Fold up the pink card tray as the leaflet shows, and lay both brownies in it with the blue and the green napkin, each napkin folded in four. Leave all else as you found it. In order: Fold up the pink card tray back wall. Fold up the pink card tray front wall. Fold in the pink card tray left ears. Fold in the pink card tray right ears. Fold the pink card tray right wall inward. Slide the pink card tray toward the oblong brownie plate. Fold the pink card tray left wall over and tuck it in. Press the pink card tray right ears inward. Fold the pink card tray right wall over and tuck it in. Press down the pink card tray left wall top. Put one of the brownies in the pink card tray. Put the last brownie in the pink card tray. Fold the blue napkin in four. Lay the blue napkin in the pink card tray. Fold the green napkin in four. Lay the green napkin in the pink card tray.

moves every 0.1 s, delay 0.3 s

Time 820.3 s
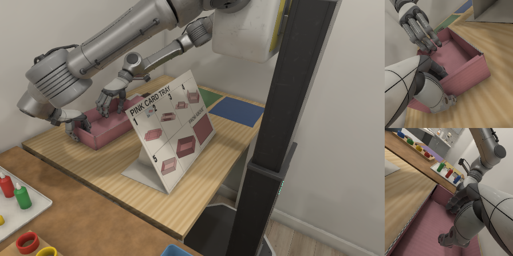C533 R428638484486597480446476419059t512513634i525589635m506589635r489589631e517566554 L402653458506599509445511417018t516463633i524429635m506428635r489429630e434558382

L500497500506500496500t499479491
L501498500505500497500t499477491i499520493m500509497
Lt499478491
L502499500501500499500t499478491
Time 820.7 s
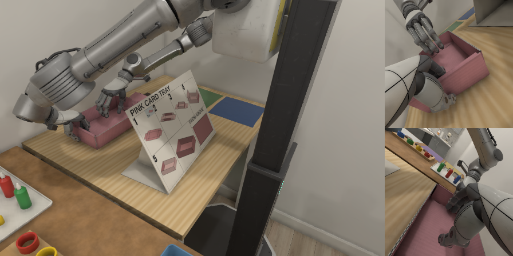C533 R428638484486597480446476419059t512513634i525589635m506589635r489589631e517566554 L402652458511598517446520418015t517461632i524430635m507430635r489430630e435560383

Lt498478491r500503500
L501498500t498478491
Lt498478491
Lt498479491r500504499
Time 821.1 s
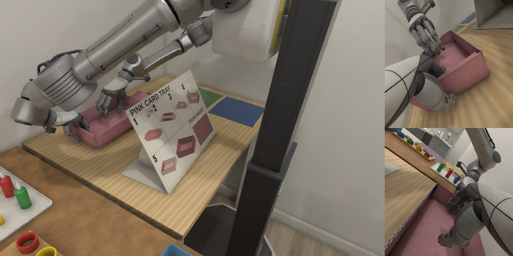C533 R428638484486597480446476419059t512513634i525589635m506589635r489589631e517566554 L402653458513597520447524419013t517461632i526432635m507431634r489430630e436562385

Lt498479492
Lt498479492
Lt497479492i497517493
Lt497480492r500504499
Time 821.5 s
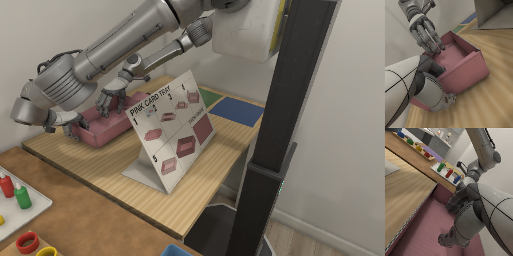C533 R428638484486597480446476419059t512513634i525589635m506589635r489589631e517566554 L402652458514597520447524419012t517460631i526433635m507432634r489431630e436562385

Lt497480492
Lt497479492i497519493m499508498
Lt497479492
Lt497479492
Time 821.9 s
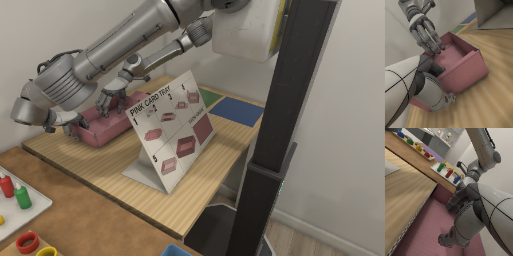C533 R428638484486597480446476419059t512513634i525589635m506589635r489589631e517566554 L402652458513597520447524419010t517459632i525433635m507432634r489433630e436562385

Lt497478491i498519492m500508497r500503499
Lt496481492i498519492
Lt495482492r500501500
L502499500499500501500t495482492
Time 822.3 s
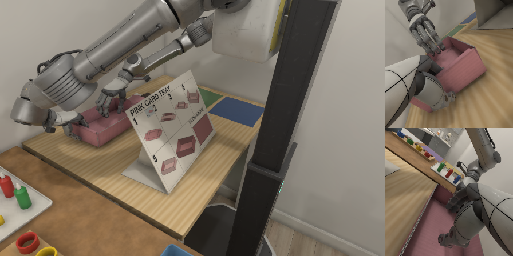C533 R428638484486597480446476419059t512513634i525589635m506589635r489589631e517566554 L402652458514597520447524419004t518456631i524436635m506436634r489435630e436562385

L502499500497500502500t495481492
L502499501495500503500t495481492m500506498r500502500
L502499502494500504500t494481492i499519493
L503500502493500505500t494481492
